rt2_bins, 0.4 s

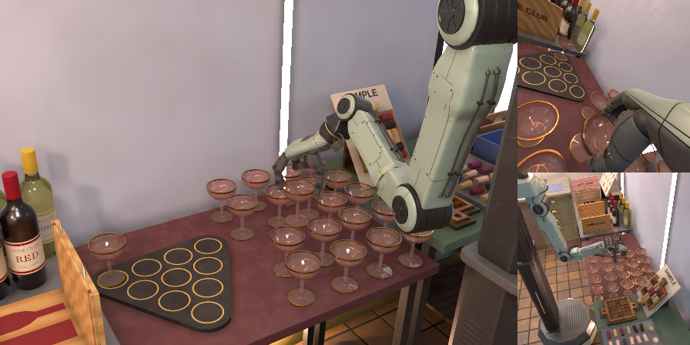R 563 -1 920, 1 0 -100, 79 61 1, 77, tips 20 8 149, 31 104 150, 8 104 150, -14 50 69. Base. Camera -546 779 1638, 77 -45 -45, -50 -87 2

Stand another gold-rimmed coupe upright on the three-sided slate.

0 117 181 175 128 128 129 117 128 128 128 128 128 128 128 128 128 128 128 128 128 128 128
